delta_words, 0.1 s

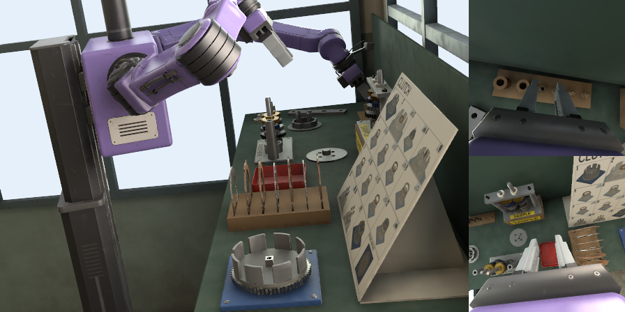R 86 217 1347, 53 85 -5, -9 0 -100, 34. L 360 445 1787, 52 85 -5, -10 -1 -100, 34. Base. Camera 1341, -4 30 95, 99 13 0

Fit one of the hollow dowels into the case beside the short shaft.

R left 1 tipaway 0 L right 6 down 7 away 3 ccw 1 B500500500
